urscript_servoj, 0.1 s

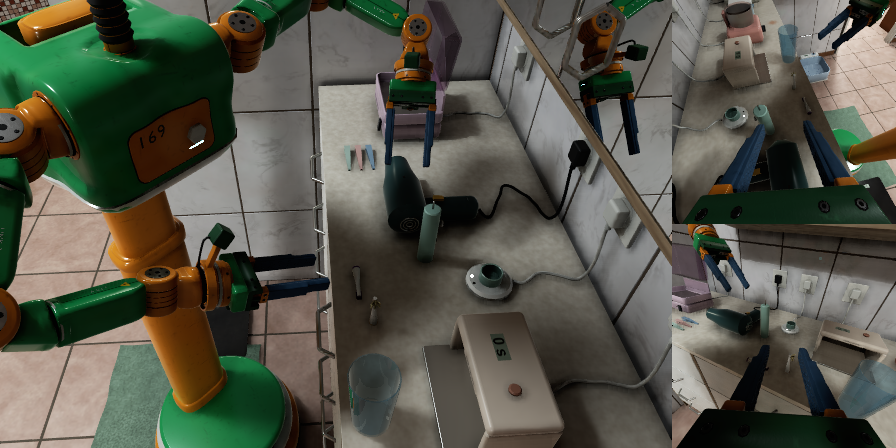R joints 67 45 -113 121 -49 -21 -72, 342 57 156, 40 87 -30, 91 -41 3, 42. L joints 68 107 -88 91 -34 64 -92, 303 343 183, 42 -59 -69, -81 -59 1, 56. Torso joints 891. Camera 718 -309 779, -47 53 -71, 75 66 -1
servoj([1.1708, 0.7884, -1.9747, 2.1081, -0.8556, -0.3627, -1.2607]) # right
rq_move(121) # right
servoj([1.1838, 1.8751, -1.5352, 1.5933, -0.5889, 1.1098, -1.5996]) # left
rq_move(76) # left
set_torso([0.891])

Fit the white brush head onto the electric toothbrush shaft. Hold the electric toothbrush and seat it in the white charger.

servoj([1.1149, 0.5945, -2.0331, 1.9525, -0.7293, -0.5247, -1.3183]) # right
servoj([1.1721, 1.8119, -1.6888, 1.5854, -0.4842, 0.8841, -1.6598]) # left
